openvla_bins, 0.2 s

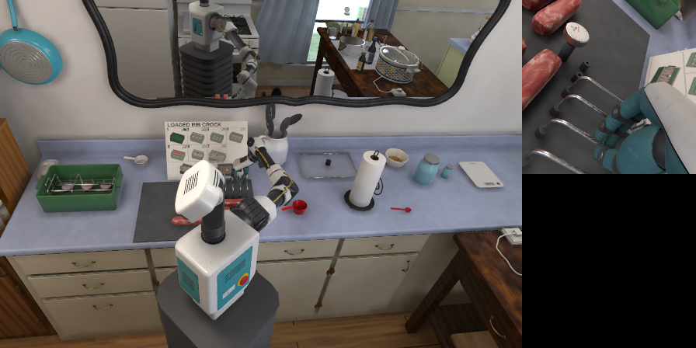R -109 27 1813, -11 74 66, -99 0 -16, 1, tips 15 37 124, 24 53 126, 7 54 126, -10 40 62, -21 39 56. Base. Camera 1312, 7 -74 -66

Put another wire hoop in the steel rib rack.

128 127 128 128 128 128 0 128 128 128 128 128 128 128 128 128 128 128 128 128 129 127 128 128 128
